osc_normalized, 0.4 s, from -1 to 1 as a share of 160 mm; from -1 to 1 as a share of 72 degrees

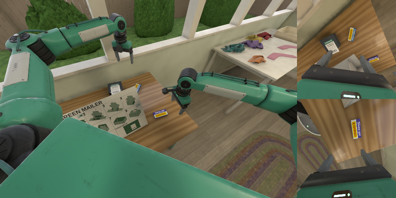R 493 -17 193, 0 -1 -100, 79 61 -1, 91. L 651 390 311, 0 0 -100, 6 -100 0, 90. Base. Camera 126 28 685, 57 21 -79, 35 -94 0

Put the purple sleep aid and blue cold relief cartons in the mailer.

[0.111, 0.385, -0.553, -0.001, 0.003, 0.007, -0.66, 0.096, -0.101, -0.637, 0.003, -0.002, 0.007, -0.65, 0.000, 0.000, 0.000]
